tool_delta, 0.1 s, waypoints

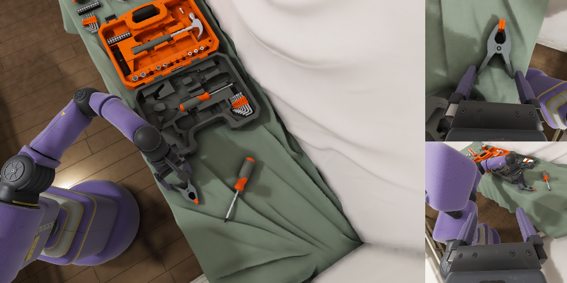R -349 467 -197, 27 38 89, 95 1 -30, 68. L -80 750 101, 34 84 -42, -78 0 -63, 68. Camera 772, 3 96 27, 100 -3 0

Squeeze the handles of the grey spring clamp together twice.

R500500500500500500500 L500501502500500501500
